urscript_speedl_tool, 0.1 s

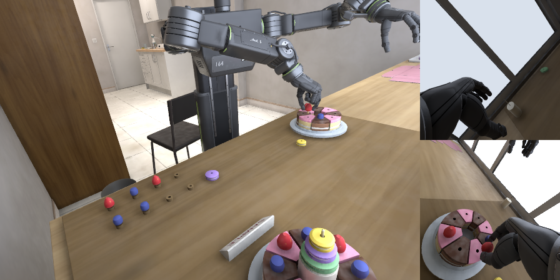R 297 267 710, 2 100 6, 92 1 -40, 8, tips 13 26 104, 13 55 105, 5 37 53, -8 35 48, -18 34 44. L 541 98 700, 15 93 -34, -38 37 85, 60, tips 13 -3 105, 17 -76 105, 4 -75 105, -10 -76 102, -23 -77 91. Base. Camera 369, -5 44 90, 99 11 0

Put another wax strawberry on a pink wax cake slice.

speedl(in_tool([0.007, 0.004, 0.023, 0.00, 0.00, 0.00]), a=5) # right
rq_move(255) # right
set_thumb([0.000, 0.000, 0.000]) # right
set_index([0.000, 0.000, 0.000]) # right
set_middle([0.000, 0.000, 0.000]) # right
set_ring([0.000, 0.000, 0.000]) # right
set_little([0.000, 0.000, 0.000]) # right
speedl(in_tool([0.000, 0.000, 0.000, 0.00, 0.00, 0.00]), a=5) # left
rq_move(66) # left
set_thumb([0.000, 0.000, 0.000]) # left
set_index([0.000, 0.000, 0.000]) # left
set_middle([0.000, 0.000, 0.000]) # left
set_ring([0.000, 0.000, 0.000]) # left
set_little([0.000, 0.000, 0.000]) # left
set_base([0.000, 0.000, 0.00])
